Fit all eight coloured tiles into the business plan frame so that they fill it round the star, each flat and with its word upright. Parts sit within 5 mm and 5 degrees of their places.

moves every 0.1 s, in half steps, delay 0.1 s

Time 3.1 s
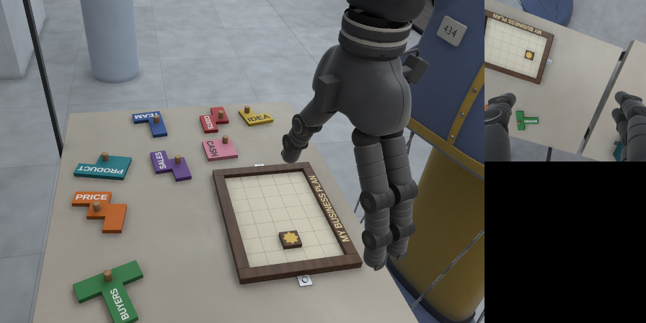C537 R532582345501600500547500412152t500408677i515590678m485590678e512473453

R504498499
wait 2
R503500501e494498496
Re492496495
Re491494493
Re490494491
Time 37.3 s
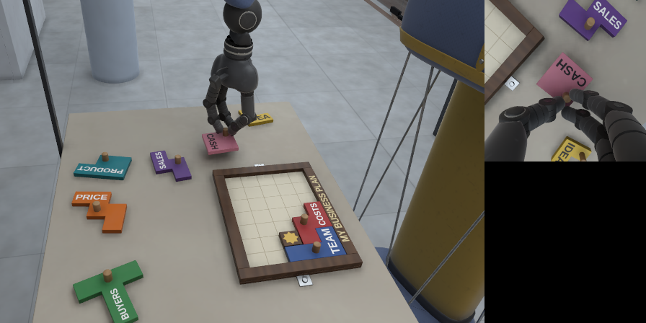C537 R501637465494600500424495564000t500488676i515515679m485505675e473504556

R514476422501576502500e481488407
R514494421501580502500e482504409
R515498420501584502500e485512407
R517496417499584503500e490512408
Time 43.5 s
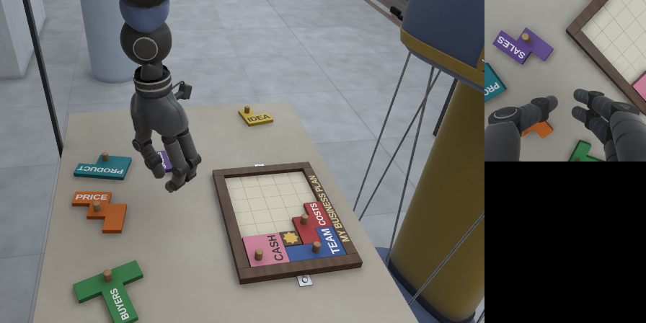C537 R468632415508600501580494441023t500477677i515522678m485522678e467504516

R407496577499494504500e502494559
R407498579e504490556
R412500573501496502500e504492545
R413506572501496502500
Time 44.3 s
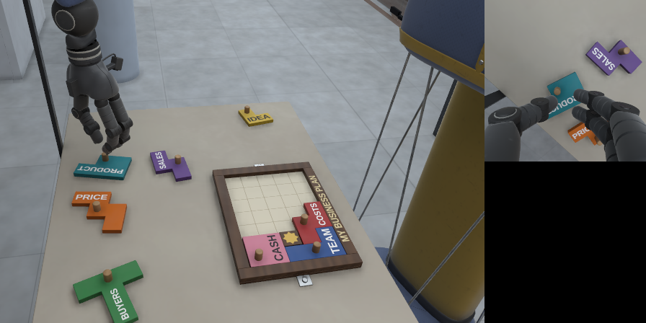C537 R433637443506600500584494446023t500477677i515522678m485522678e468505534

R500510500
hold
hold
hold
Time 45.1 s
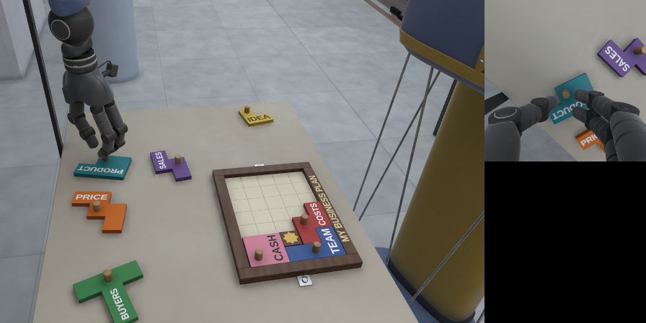C537 R431641443506600500584495446023t500477677i515522678m485522678e468507532

R504508501
R503500501
hold
hold
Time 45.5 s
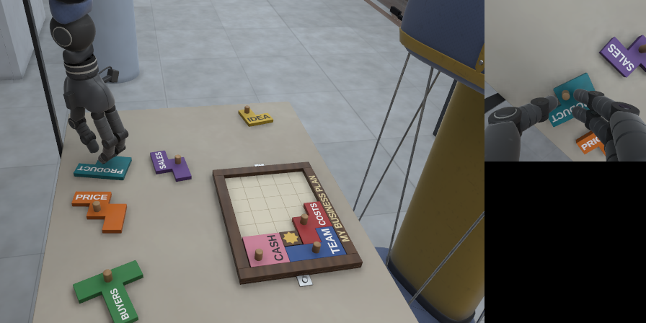C537 R432643443505600500584496446023t500477677i515522678m485522678e468508532

R502502499t500505500i500495500m500496500
R503508497i500494500
R504510499t500505500m500495500
R502508499498500501500t500505500i500494500m500495500
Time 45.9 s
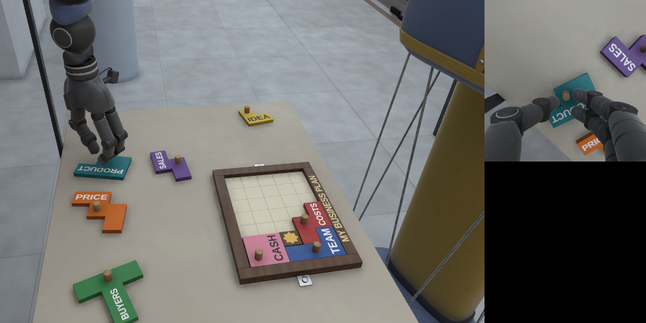C537 R432644443505600500584496446016t500481677i515518678m485519678e468509531

Rt500505500i500494500m500495500
R504500499t500505500i500494500m500495500
R504498499t500501500i500499499m500495500
Rm500495500
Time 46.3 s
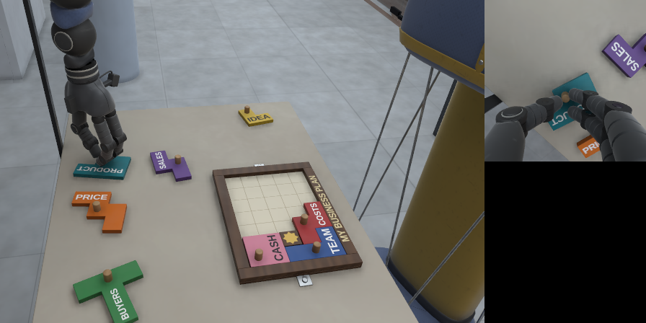C537 R432645443505600499584496446007t500485677i515514679m485514678e468510532

Rm500495500
Rm500495500
Rt500505498i500496499m500499499
Rt500508497i500494498m500497498
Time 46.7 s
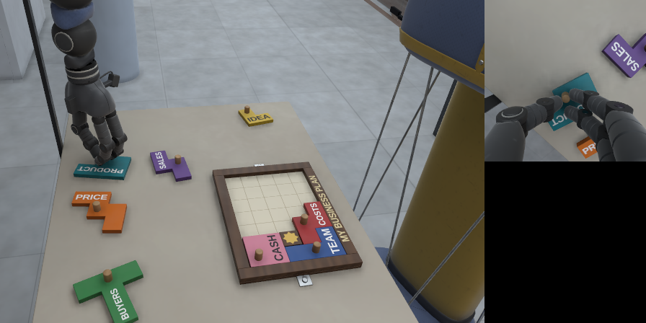C537 R432646443505600499584496446005t500484677i515515678m485508678e468510532

Rt500511496i500491497m500496497
hold
Ri500490497
hold
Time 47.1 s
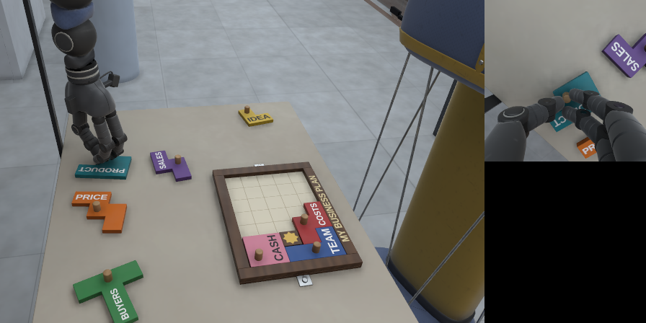C537 R432646443505600499584495446000t500488676i515515678m485505675e468510532

R504494499i500489496
R504482499e500488494
R508464497500504500500e501484497
R527440488500512500500e502476506
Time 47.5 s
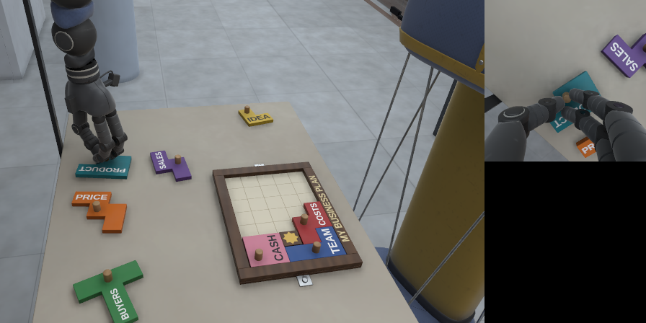C537 R432645443505600499584495446000t500488676i515515678m485504675e468508532

R554430480500522500500
R582442468499536498500
R603474460499548496500
R611492455499552496500e499520496
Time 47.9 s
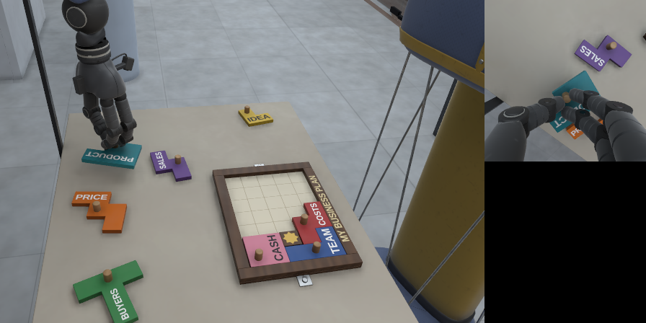C537 R445632438505600498571495430000t500488676i515515678m485504675e469505536

R611496455499552498500
R615498454499552496500
R615498454497554497500
R616498456497554497500
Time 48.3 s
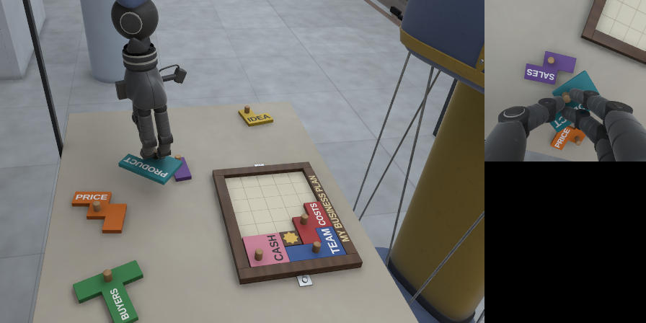C537 R468632428505600495539493408000t500488676i515515678m485504675e468509533

R616498456497554499500e495524470
R613498454497552499500e495518457
R615498454497552497500e495520451
R611498455497552497500
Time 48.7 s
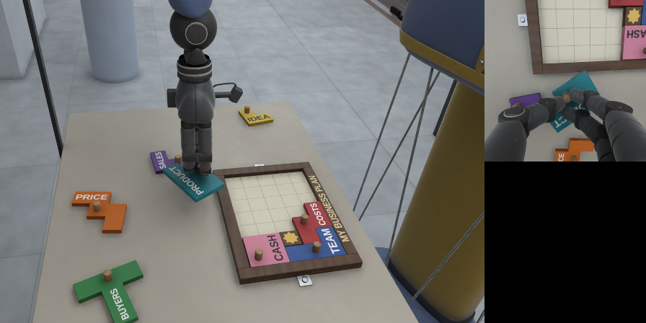C537 R492632418502600491502491400000t500488676i515515678m485504675e467513524

R608502458497550499500
R594508461497544499500
R580522469497536499500
R552530479497524499500
